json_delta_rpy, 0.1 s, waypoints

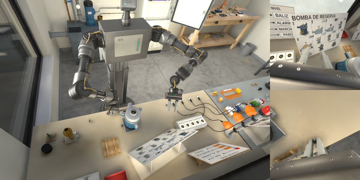R 374 -197 15, 0 0 -100, -39 -92 0, 13. L 618 179 259, 73 -31 -61, -39 -92 0, 36. Base. Camera 985 -350 1082, -57 31 -76, 36 93 11

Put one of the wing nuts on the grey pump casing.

{"right": {"position": {"x": 2.3, "y": -3.6, "z": 6.0}, "rotation": {"roll": 0.0, "pitch": -0.3, "yaw": -0.3}, "grip": 0.00}, "left": {"position": {"x": -0.3, "y": 0.1, "z": 0.3}}}
